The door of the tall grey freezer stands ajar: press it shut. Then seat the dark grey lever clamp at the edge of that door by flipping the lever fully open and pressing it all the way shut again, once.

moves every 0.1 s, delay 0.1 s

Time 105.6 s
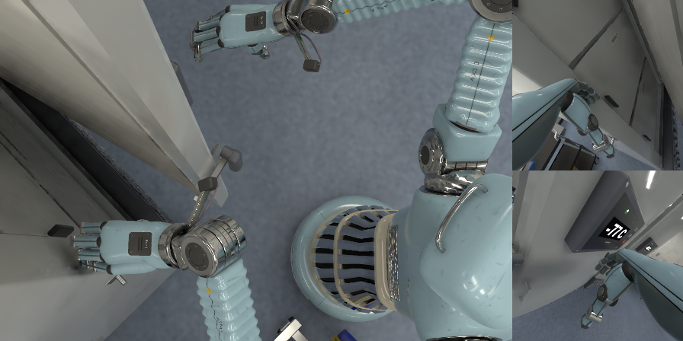C582 R491764349500600500400500501108t516523626i525655627m507655627r489656622l472656603e591679343 L448733256500600500600500499108t516477626i525345627m506345627r489344622l472344603e508717189

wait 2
Re498498497
hold
R500499499e497496496
Re497495495 L501499499
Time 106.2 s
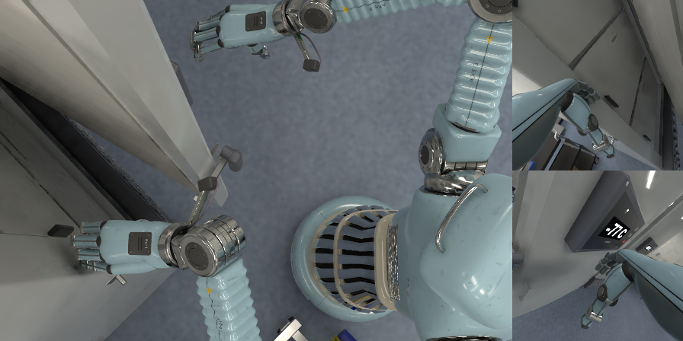C582 R490764349500600500400500501108t516523626i525655627m507655627r489656622l472656603e590679343 L448733256500600500600500499108t516477626i525345627m506345627r489344622l472344603e508718189

hold
Re497497496
hold
Re496496495
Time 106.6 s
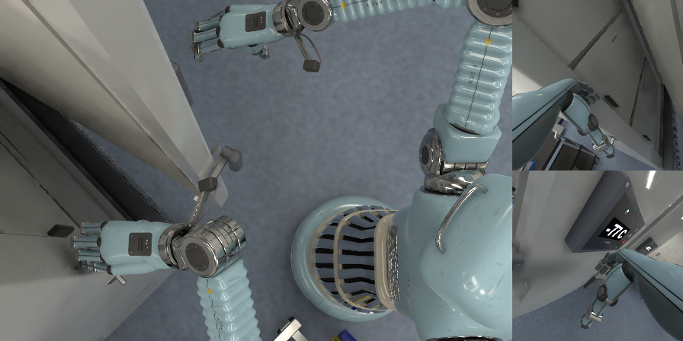C582 R490764349500600500400500501108t516523626i525655627m507655627r489656622l472656603e589677341 L448733256500600500600500499108t516477626i525345627m506345627r489344622l472344603e508717189

hold
Re496496495
R502503502499499502500 L503500499t500492501i500512500m500512500r500512500l500506503
R506510505496497505500 L509500499t500490502l500509503
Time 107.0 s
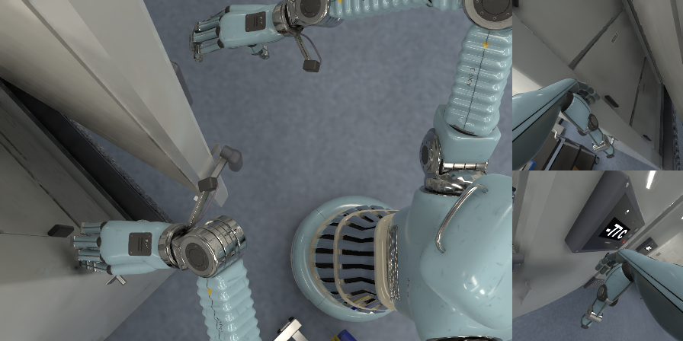C582 R490764349500600500400500501108t516523626i525655627m507655627r489656622l472656603e588676339 L448733256500600500600500499108t516477626i525345627m506345627r489344622l472344603e508717189

R508516504494496507500 L514501499501499500500t500489500i500512500m500512500r500512500l500512502
R507518501494496507500 L516501499502499501500t500488500i500510500m500510500r500510500l500511500
R505518497495496507500 L515502498502499501500t500490500i500505500m500505500r500505500l500504499
R505518494495496507500 L513503496502498500500t500493500i500505500m500505500r500505500l500503499
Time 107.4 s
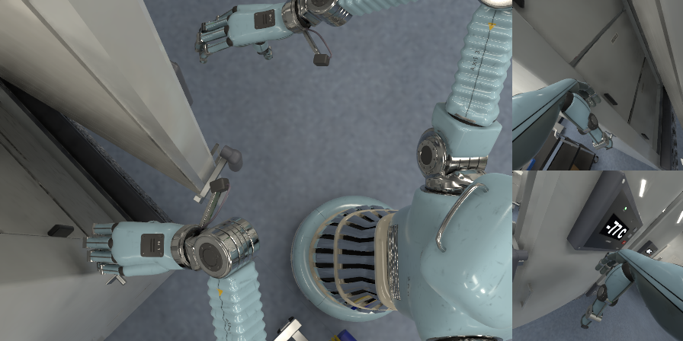C582 R493770350491599492400491497108t516523626i525655627m507655627r489656622l472656603e596688352 L453733256499600502600501499088t516464627i525360627m506360627r489359622l472359607e508718187

R504517492495496507500 L513503496503498501500t500502500m500501500r500502500
R504516493495496506500 L514504497504498501500t500504498i500502500m500502500
R503515492495496506500 L513505496504498501500i500501500e502499489
R503515491495497506500e504524508 L513506495504497501500t500504498e503495487
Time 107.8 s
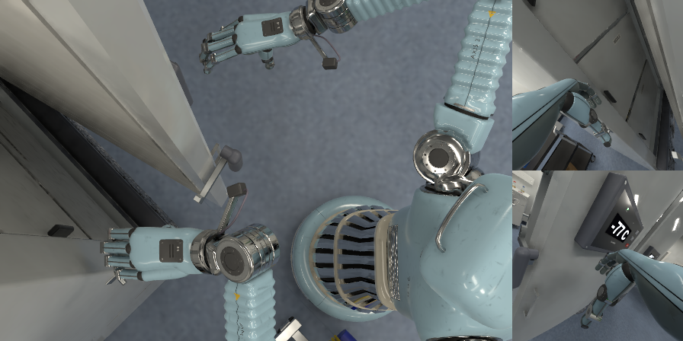C582 R494777347481597484402480491108t516523626i525655627m507655627r489656622l472656603e603704361 L459735255497600506600503503081t516462628i525365627m506364627r489364622l472362606e508721184

R503519487493495507500 L514507495506496502500t500496500e503498486
R503524483492494509500 L516511494508496502500t500494501i500506501m500503500e504499485
R502527480491493511500 L517515493509495502500t500498500i500499500m500501500e504503484
R501528479491493512500 L517517491509494503500t500496500i500498500m500499500e503509484
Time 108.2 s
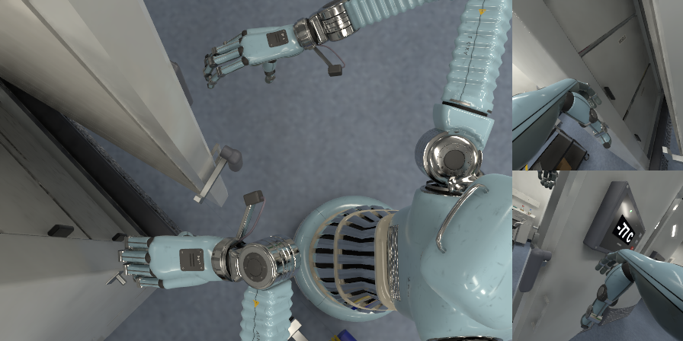C582 R494785341472592472406467487108t516523626i525655627m507655627r489656622l472656603e602714365 L465739253493599515599506508079t516462627i525366628m506365627r489364622l472362606e510720177

R499529477491493513500 L515519491509494503500t500496500i500501500m500501500e501516487
R497527474490492513500e432516504 L512521492509495503500t500489501i500508500m500504500e503517488
R494525471490492513500e442531501 L510522492510494503500t500499500i500499500m500499500e504511486
R493523467489493512500e453541498 L511523491510494503500e505511487
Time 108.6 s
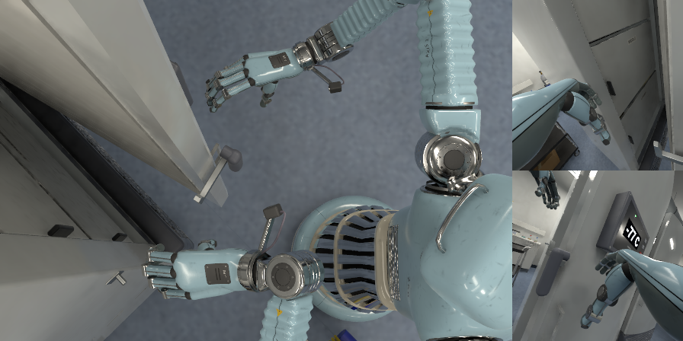C582 R493796330459580456417447483108t516523626i525655627m507655627r489656622l472656603e578718367 L471747250486595528598509518071t516456628i525369628m506367627r489364622l472362606e511725171

R491515468491494510500e467538496 L510523492510494503500m500497500e504516488
R489507472494496507500e480526497 L507524492510494502500
R488502476497497504500 L506524492509494503500
R487500477 L505525492509494503500
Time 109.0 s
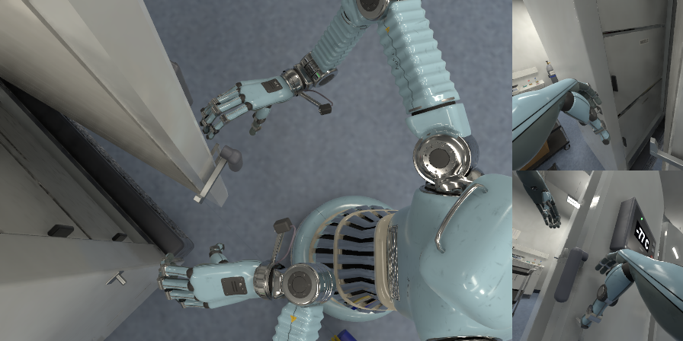C582 R489803316452566442428433484108t516523626i525655627m507655627r489656622l472656603e562734366 L475756248478588541595511529076t516457627i525365628m506365627r489364622l472362606e513732166

R485499476500500500500 L504524493510494503500
R482500469 L502526493510494503500
R478500465 L500526492510494504500e506524495
R477500464i501503500 L500526493510494504500e508528495
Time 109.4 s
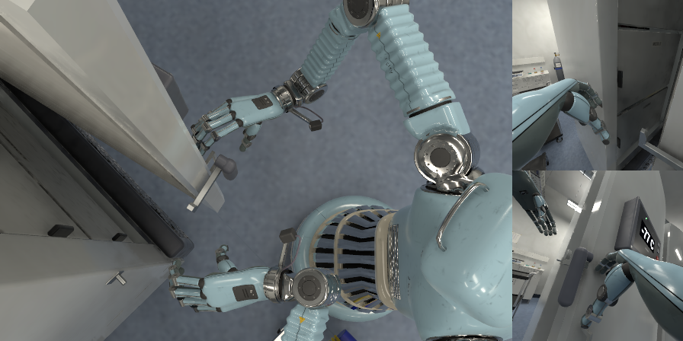C582 R483803306451564441429431484108t516523626i524654628m507655627r489656622l472656603e557738364 L476767246469580551592511539076t516457627i525365628m506365627r489364622l472362606e514745163

R478500467 L500526494510494503500e510533496
R479499470i501502499 L499526495510494503500
R481499474i500500499 L498526497510494503500
R483499477i500499500 L498525498510494504500
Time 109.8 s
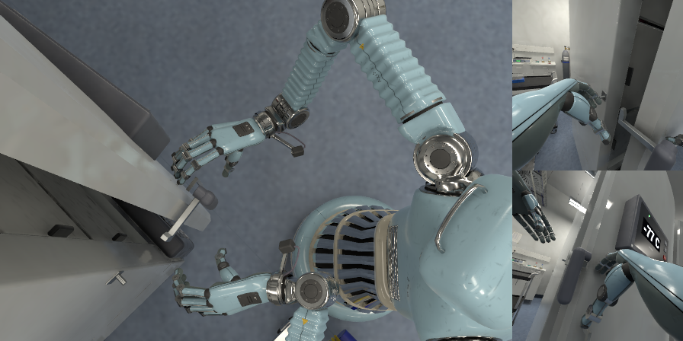C582 R473803291452565441429432483108t516523626i525656627m507655627r489656622l472656603e547742359 L475778243460570559587509549076t516457627i525365628m506365627r489364622l472362606e519758161

R484500480 L498525500510494504500
R486499482e485504489 L496526500510494504500e514532503
R488499485 L495525501510494503500e518536504
R489500487 L494524502509495503500e521536506
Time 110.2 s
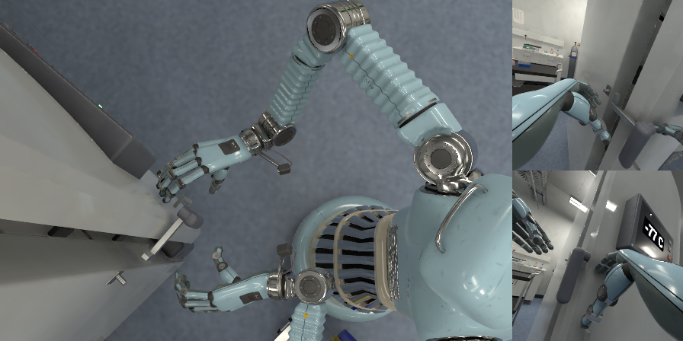C582 R466803282452565441429432483108t516523626i525656627m507655627r489656622l472656603e541745355 L474789243450557565582506557076t516457627i525365628m506365627r489364622l472362606e524771162

R490500488 L494521503508495503500e520533508
R492500490 L494518504508495503500e519530510
R493500491 L494513504506496503500e516525510
R493499492 L496508503504497502500e512518508
